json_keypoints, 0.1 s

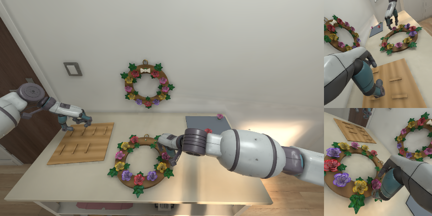R 589 -18 66, 5 5 -100, 79 61 7, 33, tips 21 22 153, 21 95 154, 9 55 92. L 694 439 143, 0 0 -100, -35 94 0, 31, tips 24 -23 135, 24 -93 136, 8 -55 93. Base. Head 0 38. Camera 195 0 670, 79 0 -62, 0 -100 0
{"right": {"points": [582.0, -24.0, 185.3, 567.7, -34.1, 63.7, 609.3, -2.1, 67.5], "thumb": [20.8, 21.5, 153.2], "index": [21.4, 94.5, 154.2], "middle": [8.6, 54.6, 92.5]}, "left": {"points": [693.9, 439.1, 262.6, 685.1, 463.0, 142.7, 702.6, 415.5, 142.6], "thumb": [24.0, -23.0, 135.4], "index": [24.3, -93.4, 136.3], "middle": [8.0, -54.7, 93.1]}, "base": [0.0, 0.0, 0.000], "head": [0.000, 0.665]}

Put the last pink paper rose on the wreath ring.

{"right": {"points": [603.0, -49.2, 204.3, 588.7, -60.0, 82.7, 630.1, -26.5, 86.6], "thumb": [21.0, 21.3, 153.2], "index": [21.3, 94.6, 154.2], "middle": [8.6, 54.6, 92.6]}, "left": {"points": [693.8, 439.1, 262.5, 685.0, 462.9, 142.5, 702.4, 415.6, 142.5], "thumb": [23.9, -22.8, 135.4], "index": [24.4, -93.4, 136.2], "middle": [8.0, -54.8, 93.1]}}
